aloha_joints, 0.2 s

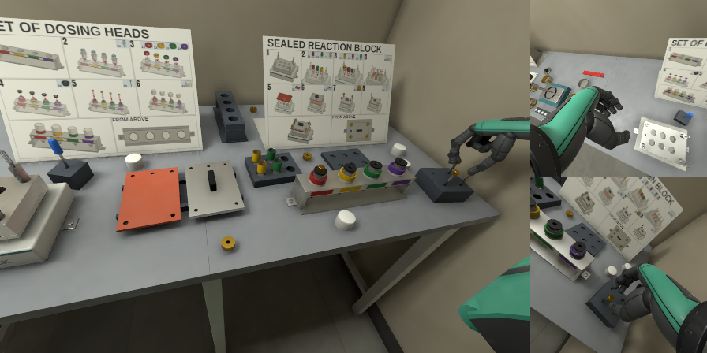R joints 78 122 -71 91 122 -54 -33, 341 -657 111, 0 0 -100, 100 -4 0, 25, tips 15 26 124, 24 67 125, 6 67 125, -10 40 66, -21 40 59. L joints 130 50 -79 59 84 -98 45, 615 381 337, -5 -36 -93, -84 -48 23, 44, tips 15 -17 124, 21 -76 125, 4 -76 125, -12 -76 122, -28 -78 110. Torso joints 163. Base. Head -26 30. Camera 182 -40 390, 64 -38 -67, -43 -90 10
[2.261, 0.881, -1.378, 1.029, 1.462, -1.709, 0.787, 0.46, 0.015, -0.017, 0.124, 0.021, -0.076, 0.125, 0.004, -0.076, 0.125, -0.012, -0.076, 0.122, -0.028, -0.078, 0.110, 1.358, 2.126, -1.238, 1.590, 2.137, -0.949, -0.580, 0.26, 0.015, 0.026, 0.124, 0.024, 0.067, 0.125, 0.006, 0.067, 0.125, -0.010, 0.040, 0.066, -0.021, 0.040, 0.059, 0.163, 0.000, 0.000, 0.000, -0.452, 0.525]

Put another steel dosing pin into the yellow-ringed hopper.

[2.261, 0.881, -1.378, 1.029, 1.462, -1.709, 0.787, 0.45, 0.015, -0.017, 0.125, 0.021, -0.076, 0.125, 0.004, -0.076, 0.125, -0.012, -0.076, 0.122, -0.028, -0.079, 0.110, 1.358, 2.125, -1.244, 1.591, 2.136, -0.942, -0.580, 0.26, 0.015, 0.026, 0.124, 0.024, 0.067, 0.125, 0.006, 0.067, 0.125, -0.010, 0.040, 0.066, -0.021, 0.040, 0.059, 0.163, 0.000, 0.000, 0.000, -0.452, 0.525]
